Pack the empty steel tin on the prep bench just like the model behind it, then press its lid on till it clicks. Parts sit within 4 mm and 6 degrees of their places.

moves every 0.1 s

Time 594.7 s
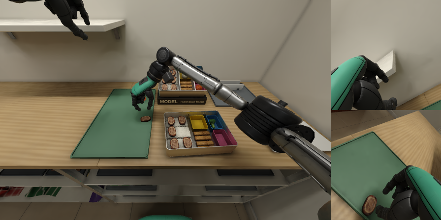C542 R476580338499600499403499477019t515523624i515570625m506544574r490540566l478539559e561551295 L444509342500582558503558419020t516478624i515428626m506457574r490460566l479461560e380518250 E500534

Rt500485500i500515500
hold
hold
hold
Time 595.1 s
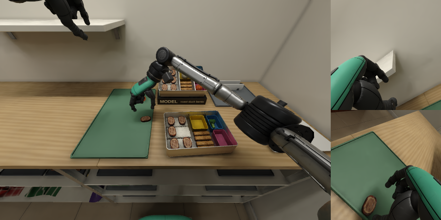C542 R476580338499600499403499477041t515509624i515585625m506544574r490540566l478539559e561551295 L444509342500582558503558419020t516478624i515428626m506457574r490460566l479461560e380518250 E500534

hold
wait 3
R502506500501501500500
R504512500501502501500
R504519500500501501500
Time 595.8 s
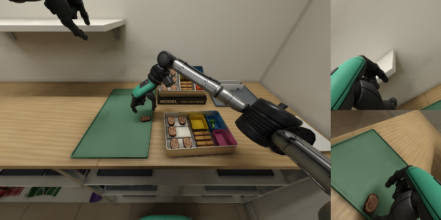C542 R477583338498600499402498479041t515508624i515585625m506544574r490540566l478539559e562552295 L444509342500582558503558419020t516478624i515428626m506457574r490460566l479461560e380518250 E500534

R502522500
R500525500
R499523500
R500518500
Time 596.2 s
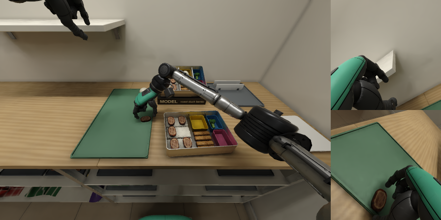C542 R477593338498600499402498479041t515508624i515585625m506544574r490540566l478539559e563557293 L444509342500582558503558419020t516478624i515428626m506457574r490460566l479461560e380518250 E500534

R500512500
R500507500
hold
R500500499
hold
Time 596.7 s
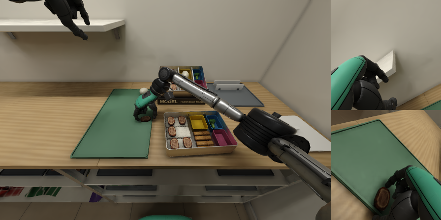C542 R477595338498600499402498479041t515508624i515585625m506544574r490540566l478539559e563559293 L444509342500582558503558419020t516478624i515428626m506457574r490460566l479461560e380518250 E500534

Rt500504500i500497500
Rt500506500i500494500
hold
Rt500504500i500494500
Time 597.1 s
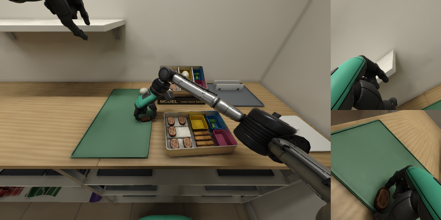C542 R477595338498600499402498479034t515513624i515581625m506544574r490540566l478539559e563559293 L444509342500582558503558419020t516478624i515428626m506457574r490460566l479461560e380518250 E500534

Rt500503500i500495500
Rt500498500i500495500
Ri500495500
Rt500502500i500498500r500500499
Ri501498500m500500498r500500498l501500499
hold
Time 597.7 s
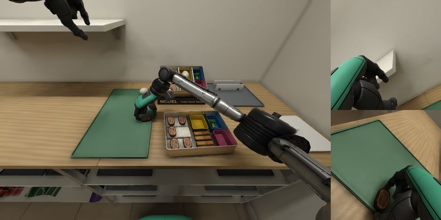C542 R477595338498600499402498479033t515514624i515580625m506544573r490540565l479539559e563559293 L444509342500582558503558419020t516478624i515428626m506457574r490460566l479461560e380518250 E500534

Rm500500498l500500498
Rr500500499
Rm500500499
R500499500
R500494500
R500488500i500497500
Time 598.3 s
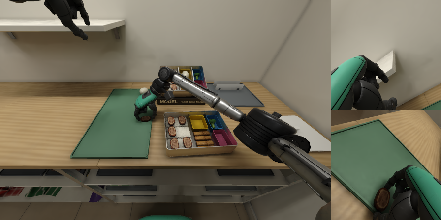C542 R477594338498600499402498479032t515515624i515580625m506544572r490540564l478539557e563558293 L444509342500582558503558419020t516478624i515428626m506457574r490460566l479461560e380518250 E500534

R500479500
R500474500500500499500t500502500i500497500e500485504
R500480500
Rt500502500i500498500
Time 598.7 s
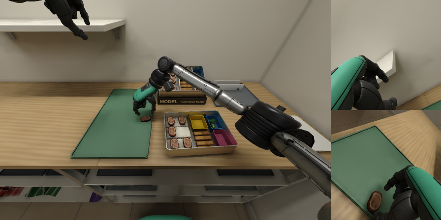C542 R477586338499600499402499479029t515516624i515576625m506544571r490540564l478539557e562554294 L444509342500582558503558419020t516478624i515428626m506457574r490460566l479461560e380518250 E500534

Rt500503500i500497500m500500503r500500502l500500502
Rt500505500i500495500
Ri500495500
Rt500505500i500495500
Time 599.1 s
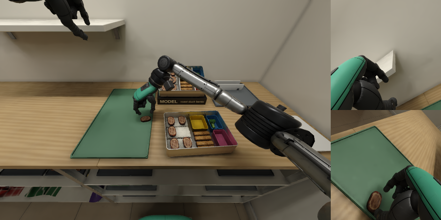C542 R477586338499600499402499479022t515520625i515572625m506544574r490540566l478539559e562554294 L444509342500582558503558419020t516478624i515428626m506457574r490460566l479461560e380518250 E500534

Rt500504500i500495500
Rt500504500i500495500
R500497500t500505500i500495500
R500493500t500505500i500495500
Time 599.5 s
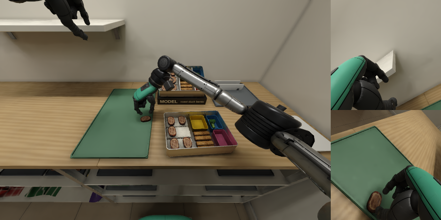C542 R477586338499600499402499479015t515525625i515566626m506544574r490540566l478539559e562554294 L444509342500582558503558419020t516478624i515428626m506457574r490460566l479461560e380518250 E500534

R500487500t500505500i500495500
R500484500t500505500i500495500
R499486499t500494500i500508500
R497492499500498500500t500487500i500515500
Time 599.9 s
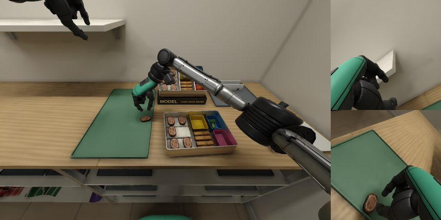C542 R477580338499600499402499479009t515530625i516562626m506544574r490540566l478539559e562551295 L444509342500582558503558419020t516478624i515428626m506457574r490460566l479461560e380518250 E500534

R496498499t500482500i500520500
Rt500484500i500516500
hold
hold
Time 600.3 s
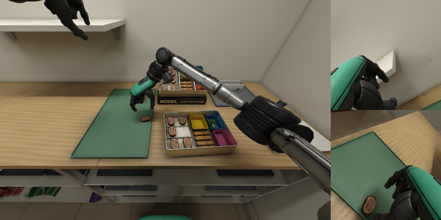C542 R476580338499600499403499477039t515510625i516584626m506544574r490540566l478539559e561551295 L444509342500582558503558419020t516478624i515428626m506457574r490460566l479461560e380518250 E500534

hold
hold
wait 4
R502505500
R504512501499500501500
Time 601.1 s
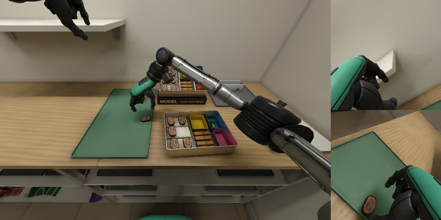C542 R476580338499600499403499477041t515508625i516585626m506544574r490540566l478539559e561551295 L444509342500582558503558419020t516478624i515428626m506457574r490460566l479461560e380518250 E500534

R504519501
R502523500
R501524499
R500524499
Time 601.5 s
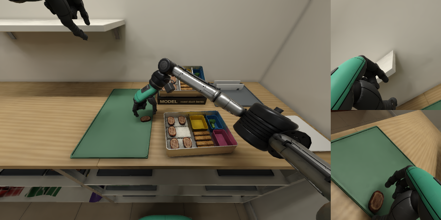C542 R477589338498600498403498477041t515508625i516585626m506544574r490540566l478539559e562556294 L444509342500582558503558419020t516478624i515428626m506457574r490460566l479461560e380518250 E500534

R500518500
R500513500
R500506500
hold
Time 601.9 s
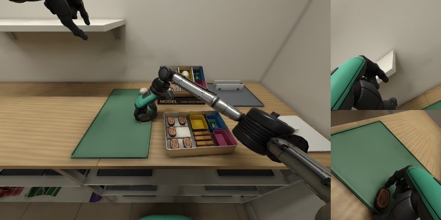C542 R477595338498600498403498477041t515508625i516585626m506544574r490540566l478539559e562559293 L444509342500582558503558419020t516478624i515428626m506457574r490460566l479461560e380518250 E500534

Ri499501500
hold
Rt500503500i500498500
Rt500504500i500496500
hold
Rt500503500i500496500
Rt500503500i500496500
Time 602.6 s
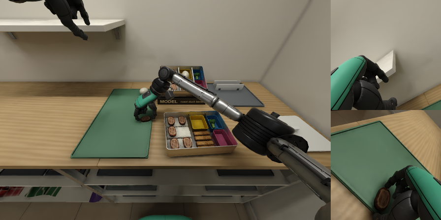C542 R477595338498600498403498477036t515513625i515582626m506544574r490540566l478539559e562559293 L444509342500582558503558419020t516478624i515428626m506457574r490460566l479461560e380518250 E500534

Rt500503500i500496500
Rt500503500i500496500
Rt500498500i500495500
hold
Ri500495500
Rt500501500i500499500
Rt500503500i501498500m500500499r500500499l501500499
Rm500500498
Rr500500498
Ri500497499m500500498l500500499
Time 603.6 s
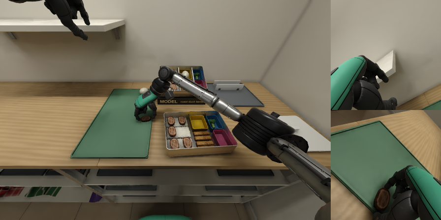C542 R477595338498600498403497477034t515513625i515580626m506544573r490540565l479539558e562559293 L444509342500582558503558419020t516478624i515428626m506457574r490460566l479461560e380518250 E500534

hold
hold
R500494500
R500487500
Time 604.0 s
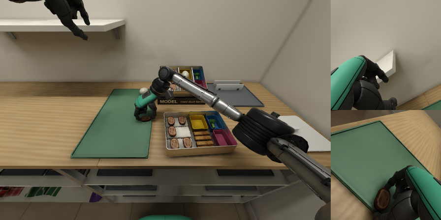C542 R477594338498600498403498477033t515514625i515579625m506544572r491540564l479539558e562558293 L444509342500582558503558419020t516478624i515428626m506457574r490460566l479461560e380518250 E500534

R500479500500500499500i500497500
R500474500t500502499e500484504
R499476500i500498500
Rt500503500i500498501m500500503r500500502l500500502
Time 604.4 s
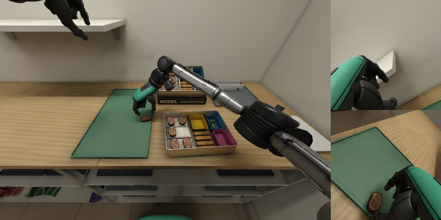C542 R477585338499600498403499477029t516516624i515576625m506544572r491540564l479539558e561553294 L444509342500581558503558419020t516478624i515428626m506457574r490460566l479461560e380518250 E500534

R500497499t499504500i500496500
Ri500496500
Rt500504500i500494500
Rt500504500
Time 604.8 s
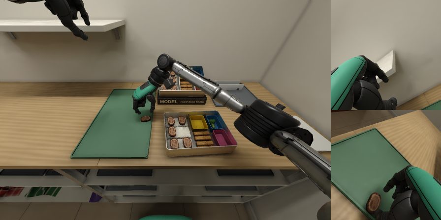C542 R477585338499600498403499477023t515520624i515572625m506544574r491540566l479539560e561553294 L444510342500582558503558418020t516478624i515428626m506457574r490460566l479461560e380518250 E500534

Rt500504500i500495500
Rt500504500i500494500
Rt500504500
R500499500t500504500i500495500
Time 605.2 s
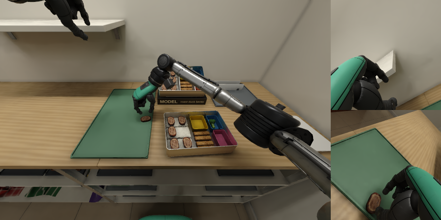C542 R477585338499600498403499477015t515524624i515565626m506544574r491540566l479539560e561553294 L444509342500582558503558419020t516478624i515428626m506457574r490460566l479461560e380518250 E500534

R500496500t500504500i500494500
R500492500t500504500i500494500
R500488499t500504500i501494500
R499486499t500499500i500505500
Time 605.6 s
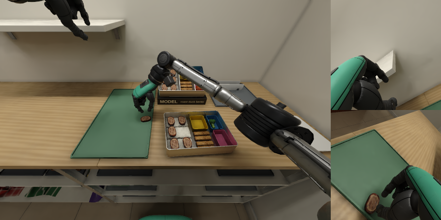C542 R477582338499600498403499477008t515529624i516559626m506544575r491540566l479539560e561552295 L444509342500582558503558419020t516478624i515428626m506457574r490460566l479461560e380518250 E500534

R498490500501499500500t500493500i500513500
R497497501501498500500t500487500i499519500
Rt500483500i499519500
Rt500485500i499515500
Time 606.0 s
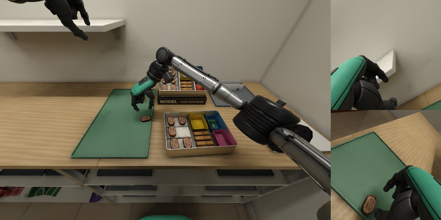C542 R476580339499600499403499475028t515518624i515577626m506544575r491540566l479539560e560551295 L444510342500582558503558419020t516478624i515428626m506457574r490460566l479461560e380518250 E500534

R500499499
Rt500496500
hold
hold
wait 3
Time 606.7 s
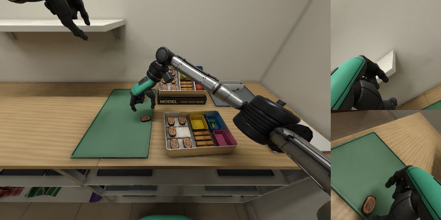C542 R476580338499600499403499475041t515508624i515585626m506544575r491540566l479539560e560551295 L444510342500582558503558419020t516478624i515428626m506457574r490460566l479461560e380518250 E500534

R502506500500501500500
R504513500499501501500
R504520500499501501500
R502523500
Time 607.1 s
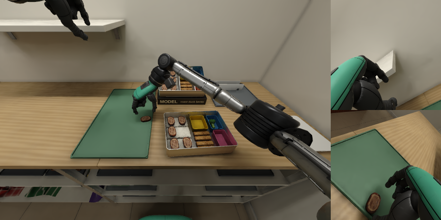C542 R477585338498600498403498477041t515508624i515585626m506544575r491540566l479539560e561553294 L444510342500582558503558419020t516478624i515428626m506457574r490460566l479461560e380518250 E500534

R500524500
R500523500
R500518500
R500513500
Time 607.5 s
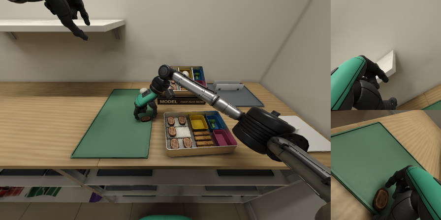C542 R477594338498600498403498477041t515508624i515585626m506544575r491540566l479539560e562558293 L444510342500582558503558419020t516478624i515428626m506457574r490460566l479461560e380518250 E500534

R500507500
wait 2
R500500500i501500499
Rt500503500
Rt500505500i500496500
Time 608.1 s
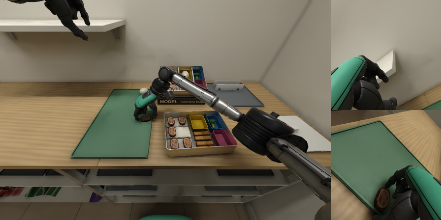C542 R477595339498600498403498477041t515509624i515585625m506544575r491540566l479539560e562559293 L444510342500582558503558419020t516478624i515428626m506457574r490460566l479461560e380518250 E500534

Ri500494500
Rt500504500
Rt500503500i500495500
Rt500503500i500495500
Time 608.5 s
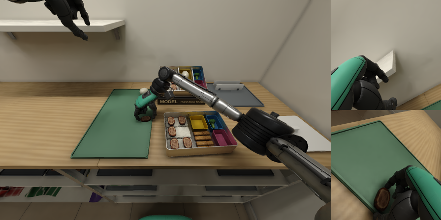C542 R477595339498600498403498477034t515513624i515581625m506544575r491540566l479539560e561559293 L444509342500582558503558419020t516478624i515428626m506457574r490460566l479461560e380518250 E500534

Rt500498500i500495500
Rt500500499i500499500
Rt500502500i500499500m500500498r500500499l500500499
Ri500498500
Rm500500498r499500498l500500498
Rm500500498
hold
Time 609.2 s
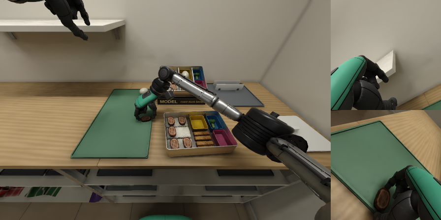C542 R477595339498600498403498477033t515514625i515579625m506544572r490540564l478539558e561559293 L444509342500582558503558419020t516478624i515428626m506457574r490460566l479461560e380518250 E500534

R500499500
R500494500
R500487500i501497500
R500479499500500499500t500502500
